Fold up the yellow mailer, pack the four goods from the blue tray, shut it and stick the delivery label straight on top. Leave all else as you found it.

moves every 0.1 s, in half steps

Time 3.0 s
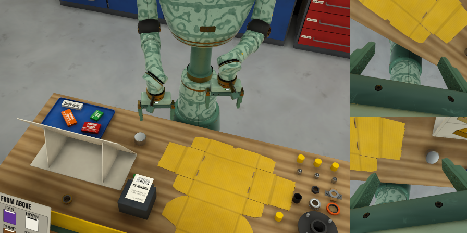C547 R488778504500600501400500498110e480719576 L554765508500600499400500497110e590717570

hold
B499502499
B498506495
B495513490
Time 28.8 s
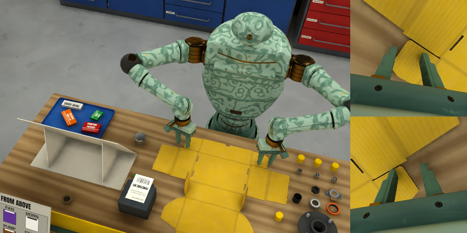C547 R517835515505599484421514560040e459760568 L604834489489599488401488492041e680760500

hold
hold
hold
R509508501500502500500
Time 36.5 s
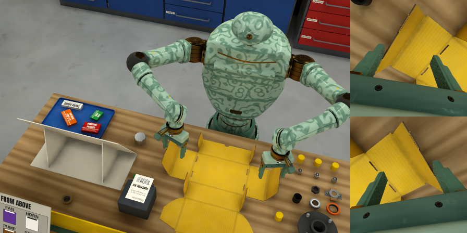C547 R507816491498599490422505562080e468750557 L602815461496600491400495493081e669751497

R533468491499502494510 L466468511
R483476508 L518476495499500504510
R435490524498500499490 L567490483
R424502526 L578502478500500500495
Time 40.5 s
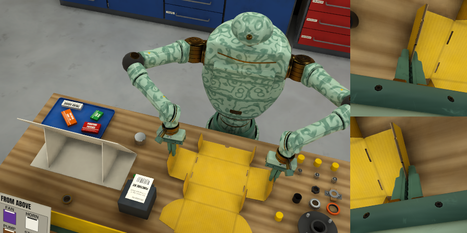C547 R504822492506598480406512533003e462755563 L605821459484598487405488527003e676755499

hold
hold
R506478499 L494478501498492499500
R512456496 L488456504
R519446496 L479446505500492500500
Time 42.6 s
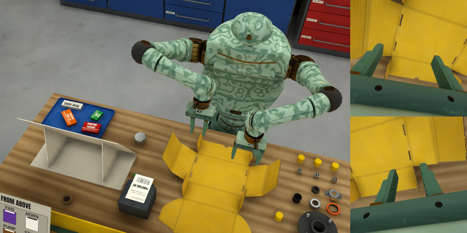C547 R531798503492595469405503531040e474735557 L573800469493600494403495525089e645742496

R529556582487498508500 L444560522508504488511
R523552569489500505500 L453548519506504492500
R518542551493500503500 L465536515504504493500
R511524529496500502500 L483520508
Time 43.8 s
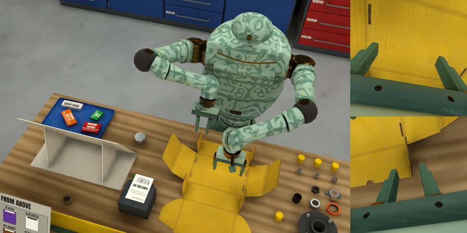C547 R536818518487591460405500530037e477741550 L562827473500600501405500530100e629757494

R500538500500502500500 L499548502
R500534500 L499534502
R500530500 L501528503
R500516500 L502520501
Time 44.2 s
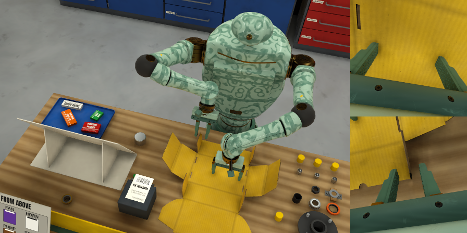C547 R536825518487591460405500531037e478746547 L561834473500600500405500531101e628761494

R500506500
hold
R498500499501500498464
hold
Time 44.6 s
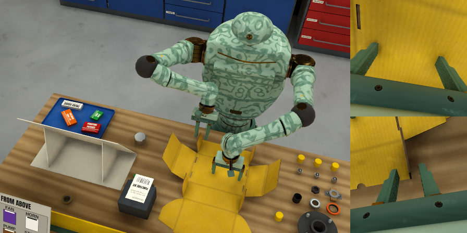C547 R536826519487591460405500531022e477747547 L561834473500600500405500531101e628761494

R499500497500500500500
hold
hold
hold
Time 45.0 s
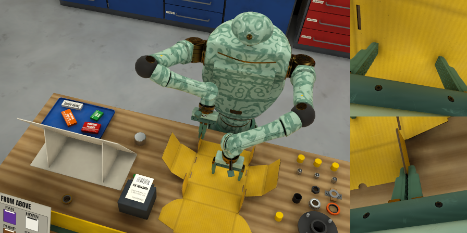C547 R536826518488591460405501531002e477747547 L561834473500600500405500531100e628761494

R493486486510500500504 L502520501
R489472471519500496500 L502522501
R486466457522500493500
R485468447520502492500
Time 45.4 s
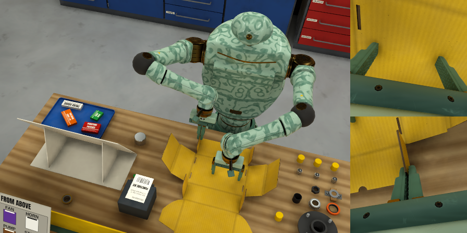C547 R534822513492597476405499530003e475745550 L561834473499600499404500529100e628761494

R484478438518502491504
R484492434519502493500 L503524502
R483508433522502493500
R484522434522502493500
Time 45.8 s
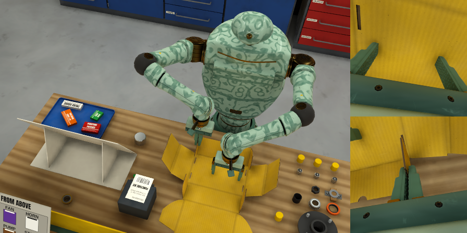C547 R531819502498600494405500530003e476745549 L561834473499600499404500529100e627762494

R484534438523504491500 L502526504
R487544448523502491500
R490550457519502493500
R494546469516502494500 L505528503
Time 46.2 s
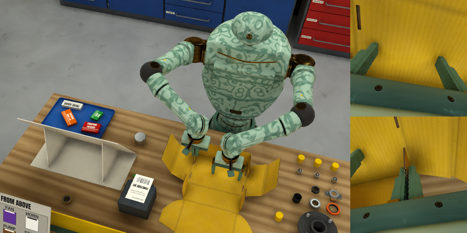C547 R528824492503599511405500530004e482750542 L561834473500600499404500530100e628762494

R498536484
hold
R504518501
hold
R499502497500500500500
hold
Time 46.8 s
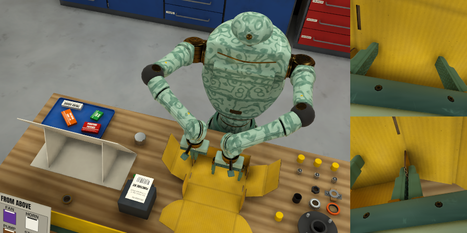C547 R527825491504599513405500530003e484752540 L561834473499600499404500530100e628762494

hold
hold
L505528503
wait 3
R499502497500500500533
hold
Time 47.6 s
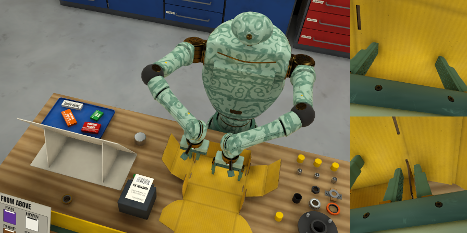C547 R527825491504599512405500530034e484752540 L561834473499600499404500530100e628761494

hold
R501500498
hold
R496502485494502501500
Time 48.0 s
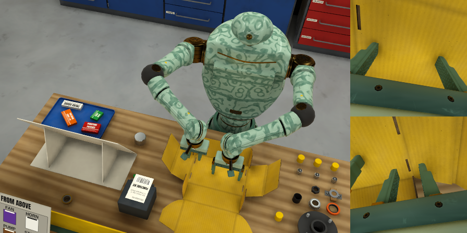C547 R527825491504599512405500530036e484752540 L561834473499600499404500530100e628761494

R489504466485502504500
R484500446477502509500
R478490429471500511500
R473488419470500509500
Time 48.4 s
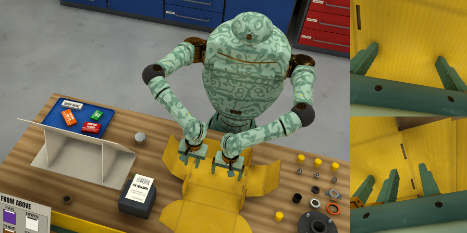C547 R523824478498600494405500531036e485752539 L561834473499600499404500530100e628761494

R470494412473500508500
R470504412479500505500
R472510416485500504500
R474512424489500505500
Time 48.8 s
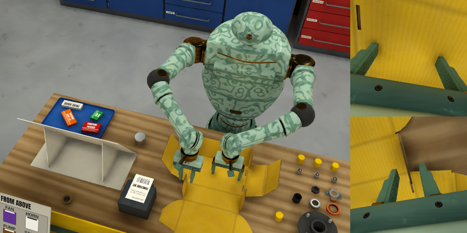C547 R518825462495598482405501531036e489755536 L561834473500600499404500530100e628761494

R478510432491500503500
R487508452493500503500
R496504478
R500502493
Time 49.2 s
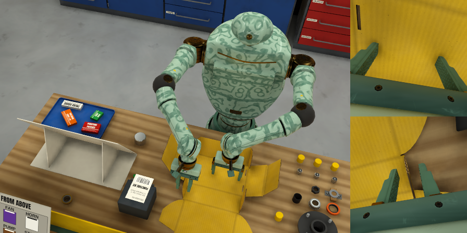C547 R515826453493597478405500531036e495759532 L561834473500600499404500530100e628761494

R499502497497500501465
hold
R499500497500500500500
hold
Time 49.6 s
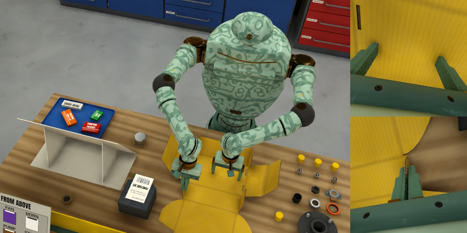C547 R515826453493597477405501530003e495759532 L561834473499600499405500530100e628761494

hold
hold
R500484514
R506470531499502502504
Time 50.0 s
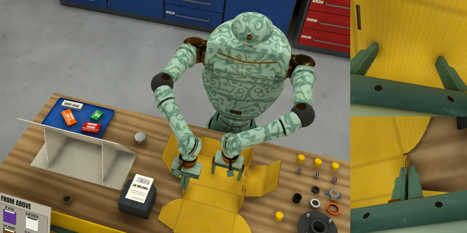C547 R515825454492596474405501531003e493758533 L561834473499600500405499531100e628761494

R513462545500500500500
R520464552503500499500
R522478553502500501500
R526488558
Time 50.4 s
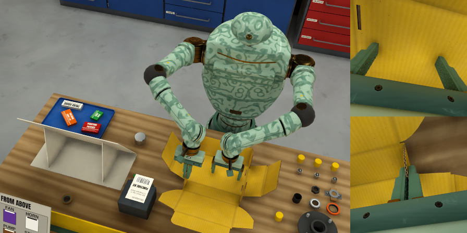C547 R518820464490595472405500532003e486751538 L561834474500600500405500532100e628761494

R526500561502498497500
R527514560
R526528554504496498500
R525538548504496498504
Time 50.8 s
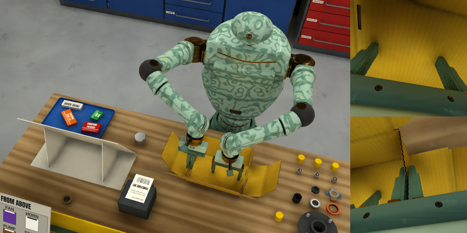C547 R522822476489595470406500533003e482749543 L561834474500600500405500533100e628761494

R522544539504496498500
R517544531504496498500
R513534516
R508520506
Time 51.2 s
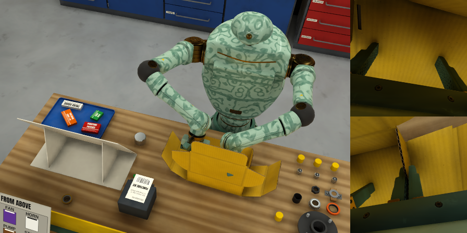C547 R524827481489594469405500532003e480751544 L561834474500600499405500533100e628761494

hold
R506512499
R506512499504496498490 L505522496502496501491
L511496495499490502500
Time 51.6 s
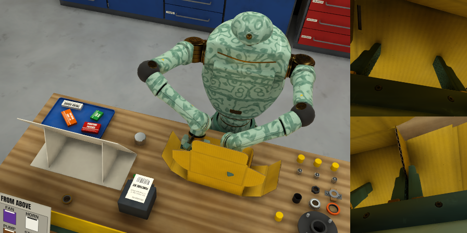C547 R524827481489594469405500532003e480751544 L561834474500600499405500532091e628761494

R504512498 L514460493496484502485
L516410491492478504500
L516378494490472508491
R501514503 L517370497488460511500
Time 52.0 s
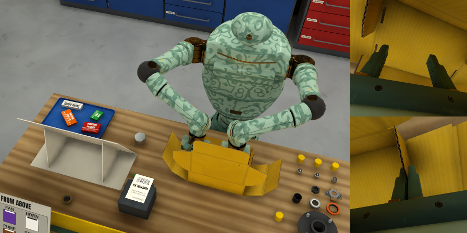C547 R525827481490594469405500531002e480751544 L565814472496600492401497513068e635751495

L518374498487448515497
L516386498485440519500
L514394500484434523500
R499514502 L514400500484432523500
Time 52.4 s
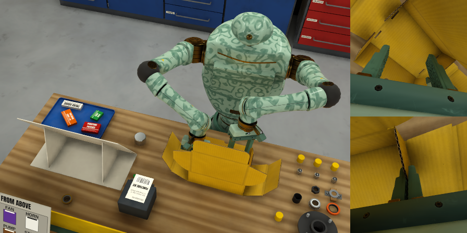C547 R525827481490594468405500531002e479751544 L568789473487596476407480469065e645737498

L514400497484432523495
R499516502 L508400488486432524500
L503400478490432525500
L491400456494434527500
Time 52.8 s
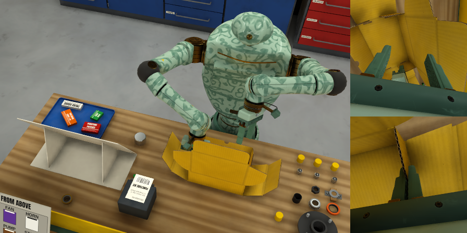C547 R525827481490594468405500531002e479751544 L570767469485591461440460431060e649727503

L482410437498436528500
R499518502 L479452430503450521500
L478498432504466515495
L483538447505482506500
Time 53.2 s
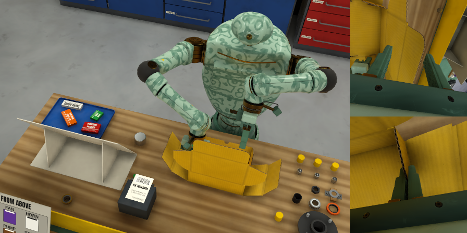C547 R525827481490594468405500531002e479751544 L566759456486590458472456415055e640725505

R497518501 L487552462506494502500
L492538480
L498514492
hold
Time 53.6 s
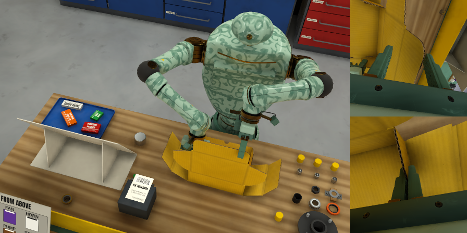C547 R524827481490594468405500531002e479751544 L565765453486591460473458414055e637730503

hold
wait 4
L498504496
hold
hold
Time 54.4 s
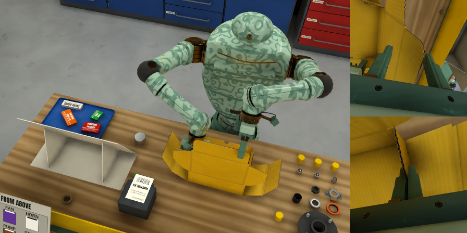C547 R524827481490594468405500531002e479751544 L565765452486591460473458414055e637730502

hold
R499520502 L497502493507500497460
L496504492511500495460
L496504495507500497460
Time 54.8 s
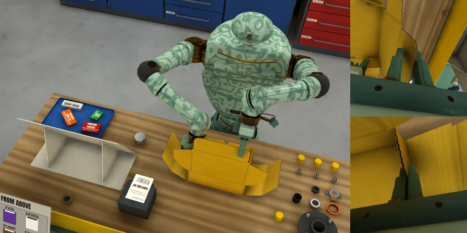C547 R525827481490594468405500531002e479751544 L564765452488592464472462412019e634730503

R497520501 L498504496500500500481
L498510492485500504500
L498514484466498511500
L496524481447498517500e561524481
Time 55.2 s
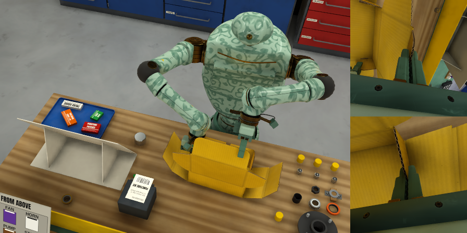C547 R525828481490594468405500530002e479751544 L564767450483585450473447419003e639731502

L494532477435498521500
L494540477434498523500
L495542479440498520500
L494538484453498516500e499512494
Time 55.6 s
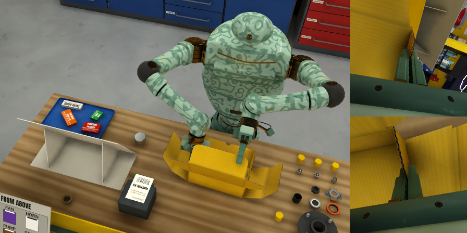C547 R525828481490594468405500530002e479751544 L563774446472546416486411456002e649737498

L496532488466498511500e482478509
L499520494485498504500e482472512
L501512498500498500500e490484508
L504500505518498495500e502478511
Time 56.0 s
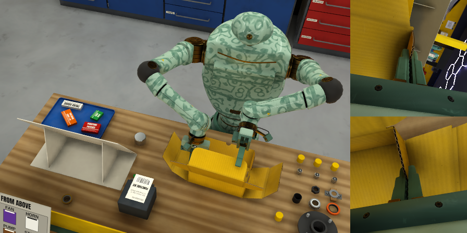C547 R525828481490594468405500530002e479751544 L562776446470536411489407466002e646734500

L507490514531498490500
L510480524542498488500
L511476529546496485500
L511478527542498488500
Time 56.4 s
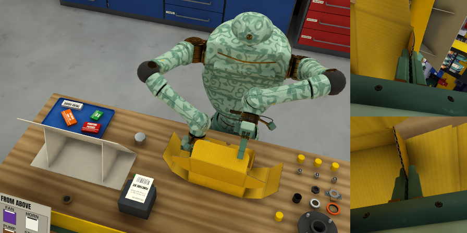C547 R525828481490594468405500530002e479751544 L564770452476564427479423440002e648727503

L510480524532498492531
L511470529521498495500
L514460541512498496540
L528480562515498496536
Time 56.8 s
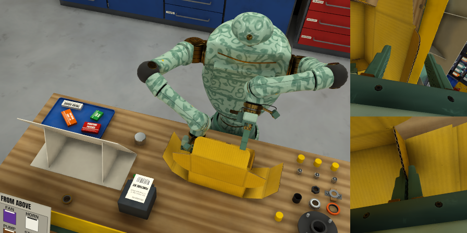C547 R525828481490594468405501530002e479751544 L568764460479575437477433429069e649722507

L544514581518500495533
L553544589521500495500
L556564589522500493515
L549580581520500492500
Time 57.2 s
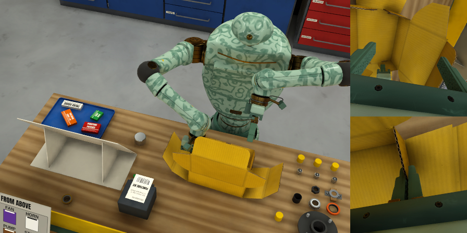C547 R525828481490594468405500530002e479751544 L579774479482583448474445421108e659721509

L542594574519500493500
L532602560518498495500
L522602546515500496500e495532479
L511588534511500495500e487528479
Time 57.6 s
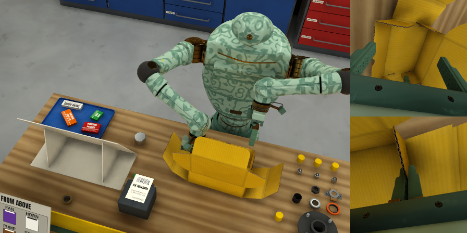C547 R525828481490594468405500530002e479751544 L585795491485589457473455415108e662727505

L506564523508500496500
L502536511
L501512503503500499500
hold
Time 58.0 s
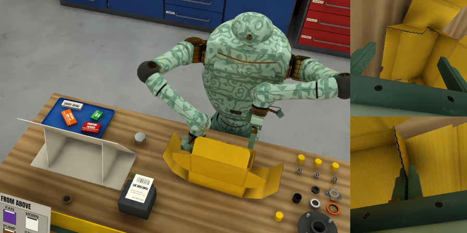C547 R525828481490594468405500530002e479751544 L585801493487591460472457414108e660731503

hold
R495520504508502506500 L500528493500502500500
R493522503511502512500 L501558488
R493522503 L502572487500504500500
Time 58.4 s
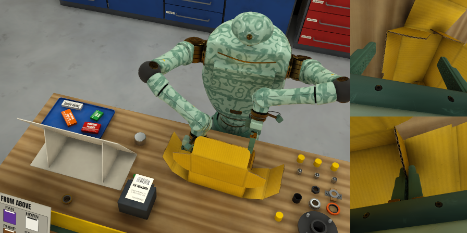C547 R525828481488594468405498531003e480751543 L586807492486591460472457414108e660734501

L500570483
R492522504510500507500 L491546470
L488520458502500501500
L487500455503498502500
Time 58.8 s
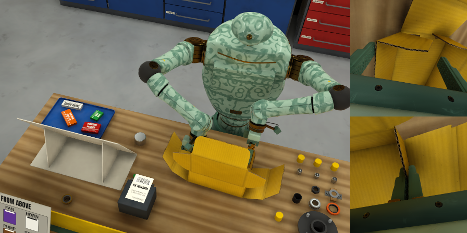C547 R525828481487594468405497530003e481751543 L584818485486591461471458414108e658741498

L490490457506494502500
L491486460512490501500
L491488463516486498500
L493494464518484498500
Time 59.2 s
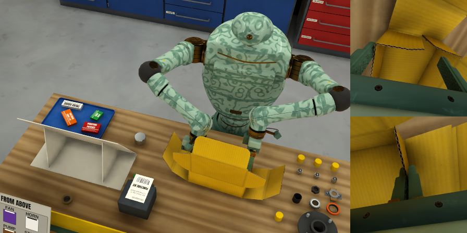C547 R525828481487594468405497530003e481751543 L583815477489594469478467408109e658742497

L495498468521486497500
L496506473522490496500
L493512481519494496500
L495520487517496497500
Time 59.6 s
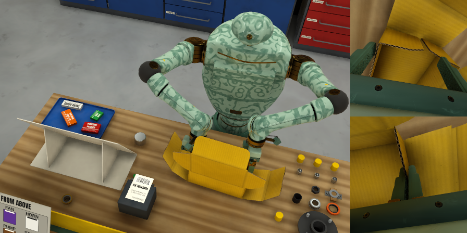C547 R524828481487594468405497530003e481751543 L582816472493599484483483403109e654745496

L496524492512498496500
L499518494507498497500
hold
hold
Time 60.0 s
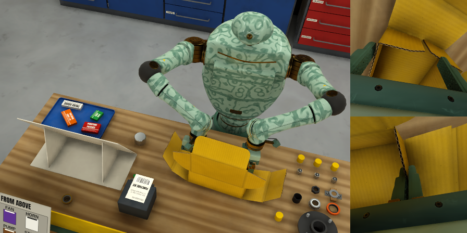C547 R524828481487594468405497530003e481751543 L582818472495599487484487402108e652746495

L499514497
R493516503511502505527 L499516497
R494510501 L499518497504500498500
R499496497 L501520498
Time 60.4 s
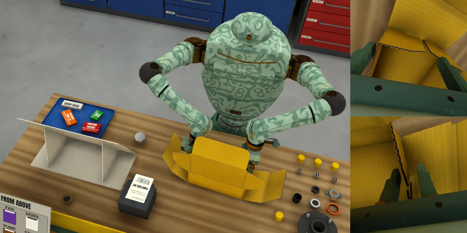C547 R524829481486595472405495531030e481751542 L581818471495599486484486402109e652746495

R500492500
R500484500506502499500
R497464501511508491500
R495442504514514483500
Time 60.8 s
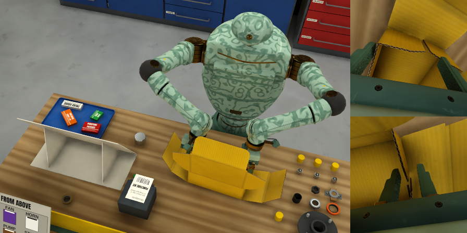C547 R524823482489597477406497534030e482749543 L581818471495599486484485402109e652746495

R492428504516520477500
R483428508512522475497
R468438512505524475500
R455448516501526474497
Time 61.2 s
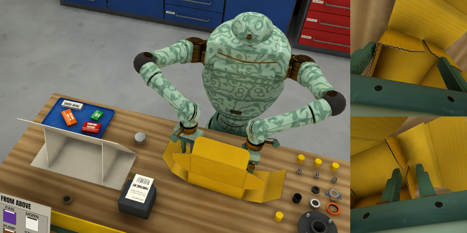C547 R519808484504599484414512550024e476745550 L581818471494599486484485402109e652746495

R450454517498526474500
R446460519497526476497
R439466522498526474500
R429482527496524473500
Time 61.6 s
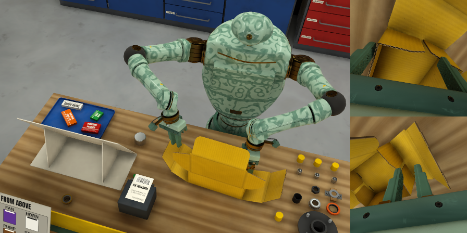C547 R506800489519596479430528565021e465747563 L581818471494599486484485402109e652746495

R419504530496520473500
R413522535498516474500
R412532534500512476500
R424542530499510477500
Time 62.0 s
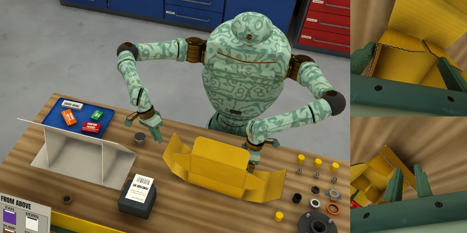C547 R488804497535590474444542572021e455756580 L581818471495599486484485402109e652746495

R440558524497508479500
R465572515496506481500
R489582505498504482500
R512574496497500483500
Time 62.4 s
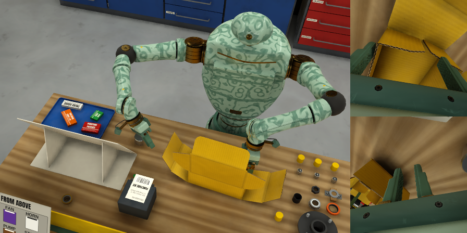C547 R482820500546583470454551572021e452765588 L581818471495599486484485402109e652746495

R527560489494498484500
R541528482492496487500e502510489
R555494477492494490500
R561470471491492492503
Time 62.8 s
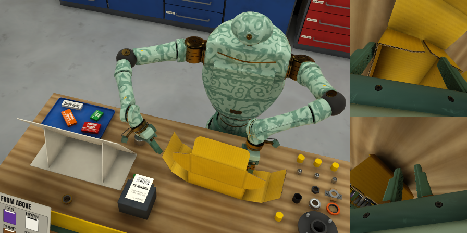C547 R490824497554578468456559568021e453768585 L581818471495599486484485402109e652746495

R562464472490490493500
R565464472486486493509
R563470471482482495500
R563482471479480498513
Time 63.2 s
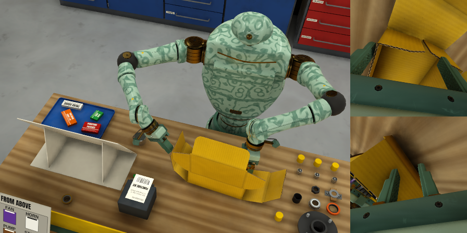C547 R505816490562571466452568555046e454768579 L581818471495599486484485402109e652746495

R563490471477478499500
R560496473478478500510
R554500474482482505500e514500461
R547500474486486507506e515494464
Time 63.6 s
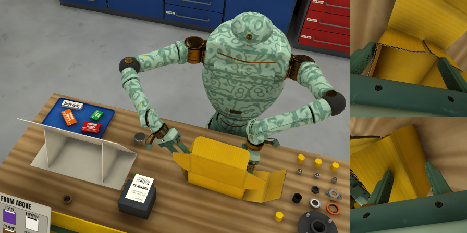C547 R516815485566567465445574538056e457769572 L581818471495599486484485402109e652746495

R543500476489488505500
R537500477493490503500
R532502478498492503500
R527504482501494506494
